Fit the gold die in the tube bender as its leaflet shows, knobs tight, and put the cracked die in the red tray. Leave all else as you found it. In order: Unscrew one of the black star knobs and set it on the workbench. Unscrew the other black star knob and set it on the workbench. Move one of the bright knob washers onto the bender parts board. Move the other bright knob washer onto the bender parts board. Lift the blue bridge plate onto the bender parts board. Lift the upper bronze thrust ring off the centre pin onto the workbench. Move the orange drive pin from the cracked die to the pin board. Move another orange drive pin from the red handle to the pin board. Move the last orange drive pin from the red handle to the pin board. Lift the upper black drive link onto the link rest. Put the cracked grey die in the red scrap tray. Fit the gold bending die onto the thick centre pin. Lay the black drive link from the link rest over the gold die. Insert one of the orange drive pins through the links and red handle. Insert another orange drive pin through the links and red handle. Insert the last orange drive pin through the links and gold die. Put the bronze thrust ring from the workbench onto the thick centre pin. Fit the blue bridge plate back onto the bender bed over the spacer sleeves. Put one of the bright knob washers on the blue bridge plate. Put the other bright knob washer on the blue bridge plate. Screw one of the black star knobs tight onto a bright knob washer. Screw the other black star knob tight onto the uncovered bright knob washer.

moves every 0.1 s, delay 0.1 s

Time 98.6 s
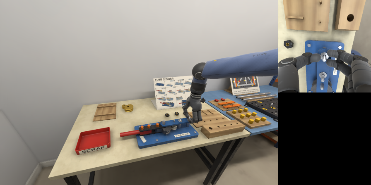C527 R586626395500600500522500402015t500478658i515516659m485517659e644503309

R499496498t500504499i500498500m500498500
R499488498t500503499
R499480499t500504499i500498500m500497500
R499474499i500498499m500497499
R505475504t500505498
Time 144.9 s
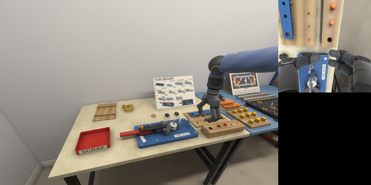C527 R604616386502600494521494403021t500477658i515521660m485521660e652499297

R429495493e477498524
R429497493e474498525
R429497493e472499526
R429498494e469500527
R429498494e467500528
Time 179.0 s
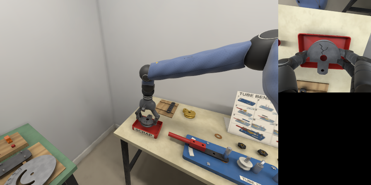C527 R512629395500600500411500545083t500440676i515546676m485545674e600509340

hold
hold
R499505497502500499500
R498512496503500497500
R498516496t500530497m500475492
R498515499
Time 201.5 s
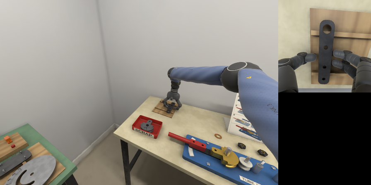C527 R573645455498600500415498553042t500467658i515531660m485532660e597534348

Rt500506501i500501500m500501500
Rt500502498i500498498m500498498
Rt500506495i500493495m500493495
Rt500508494i500488494m500488494
R498497499i500490496m500490496
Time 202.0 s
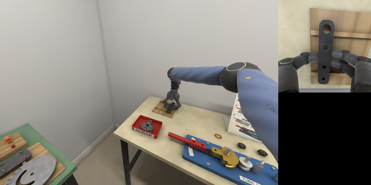C527 R573645456498600500415498553032t500472658i515527660m485527660e596534349

R498489499t500510496i500489497m500489497
R499479497501499500500t500511496i500490497m500490497
R501467485501494500500
R504460470500488500500t500511495
R508461454500482500500
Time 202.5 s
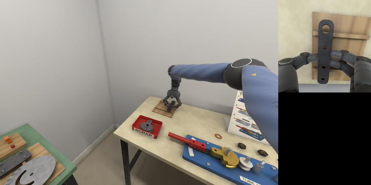C527 R573639453498600501413498550030t500472658i515525660m485525660e600529346

R510468442499477500500e546463466
R511475435499474500500e546465463
R510479434498473500500e544470461
R509483433498472500500e542475461
R510485432498472500500e539478460
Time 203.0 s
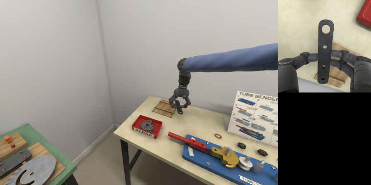C527 R578623425499600501401498511030t500472658i515525660m485525660e625508327

R511487432498472500500e537480459
R511488432498472501500e535482458
R510489431498472501500e534486458
R510491431498472500500e532488457
R510493431499472500500e530490456
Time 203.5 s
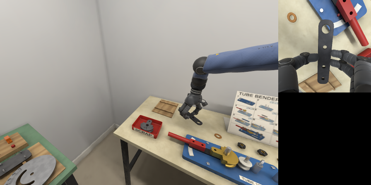C527 R584618390498600500408498461030t500472658i515525660m485525660e645497304

R510494431499472500500e529493456
R511496432498472500500e529496456
R510499435498473500500e526499459
R508504447498478500500e521503467
R505507461499484500500e516506477
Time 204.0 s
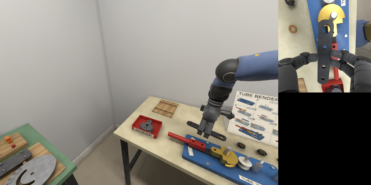C527 R590616355499600500438499422030t500472658i515525660m485525660e660493280

R502507479499491500500
R500503493
R498501499
hold
hold
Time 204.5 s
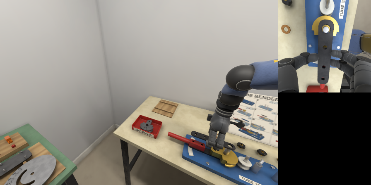C527 R592620345499600499450499413030t500472658i515525660m485525660e665495275

hold
hold
hold
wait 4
R498497500
hold
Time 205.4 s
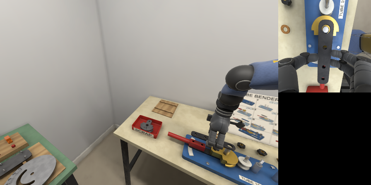C527 R592620345499600498450498413030t500472658i515525660m485525660e665495275

hold
R499498499
hold
R499499499
R498500499501500500500
R498501499
R499502499
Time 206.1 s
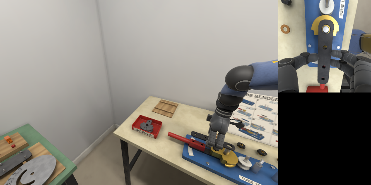C527 R592620345499600499450499413030t500472658i515525660m485525660e665495275

R499503500
R499504500
R499504499
R499503499
R498503499
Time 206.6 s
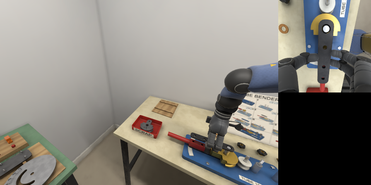C527 R592623345499600499450499413030t500472658i515525660m485525660e665497276

R498503499
R499504499
R499503499
R499503499
R498503500
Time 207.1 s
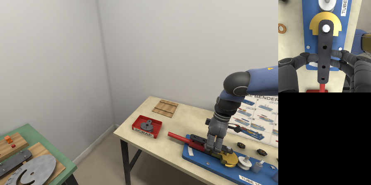C527 R592626345499600499450499413030t500472658i515525660m485525660e666499277

R499504500e506512502
R499504499e507514501
R499504499e507513500
R498503499e506512501
R499503499e505511501
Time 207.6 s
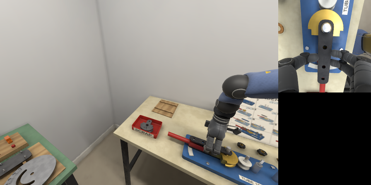C527 R592629345499600499450499413030t500472658i515525660m485525660e667503279

R499503499
R498503499
R498503500
R499502500
hold
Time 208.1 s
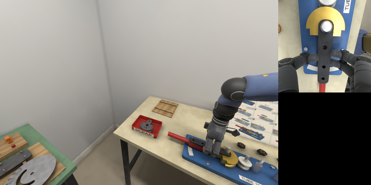C527 R592632345499600499450499413030t500472658i515525660m485525660e668506280

R499498499
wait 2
R499499499t500505498i500495499m500495499
R499498499t500499500i500500501m500500501
Rt500498500i500502500m500502500
Rt500498500i500503500m500503500
Rt500497500i500504499m500504499
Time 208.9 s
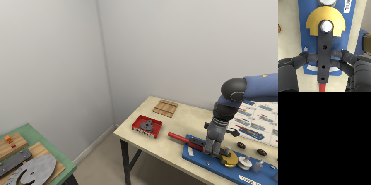C527 R592632345499600499450499413034t500470659i515526661m485527661e668506280

R498498499t500495500i500506500m500506500
R498489499
R499477500t500498500m500503500
R502467502500499500500
R507463505500497500500e500484484
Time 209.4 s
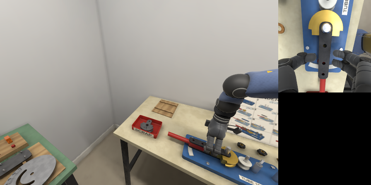C527 R592627345499600500450499413045t500465658i515532660m485533661e668504278

R518463512499493500500e500484483
R530466520499489500500e501489486
R538475525498486500500e502495491
R540486526498486500500e500498498
R531499521499489499500e500502503
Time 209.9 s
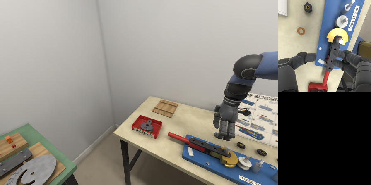C527 R606611355498600497467497406045t500465658i515533660m485533661e668498271

R519507513500493499500e501505504
R508508505
R502504501
hold
hold
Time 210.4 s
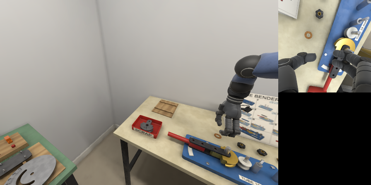C527 R613613360498600496475496403045t500465658i515533660m485533661e668499272

hold
B499499496
R499499499500499500500 B498497486
B496494472
B493491458
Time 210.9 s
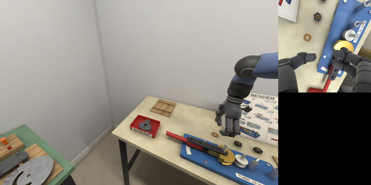C527 R614613359499600496476496403045t500465658i515533660m485533661e668498273

B490489445
B489487435
B488486429
B487485426
B487485425
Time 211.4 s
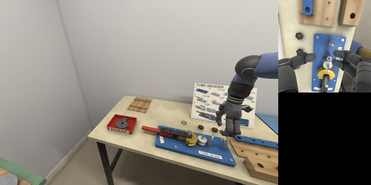C527 R614613360498600497476496403045t500465658i515533660m485533661e666499277

B487486427
B488487433
B490488442
B492490453
B494493467
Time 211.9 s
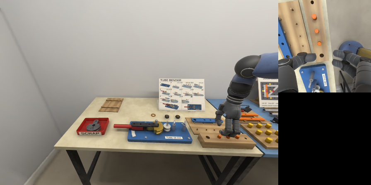C527 R613613360498600497476497403045t500465658i515533660m485533661e666499276

B497496482
hold
hold
hold
hold
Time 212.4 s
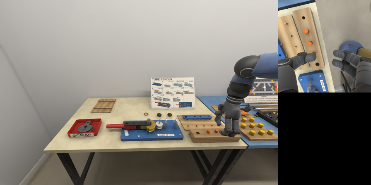C527 R613614360499600497476496403045t500465658i515533660m485533661e668499272

hold
R507492505500497500500t500506500i500491500m500491500
R517488513499493500500t500510500i500488500m500488500
R531496522499488500500t500506500i500493499m500493499
R540510528499485500500t500503500i500495499m500495499e496505514
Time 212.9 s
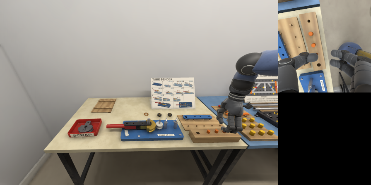C527 R619611364498600496482496402030t500472659i515524661m485524661e668498272

R540523526499486499500t500501500
R531530521499489499500t500502500i500498500m500498500
R517529511500493499500t500503500
R507521504t500501499i500499500m500499500
R501510500501499499500t500504498i500496499m500496499
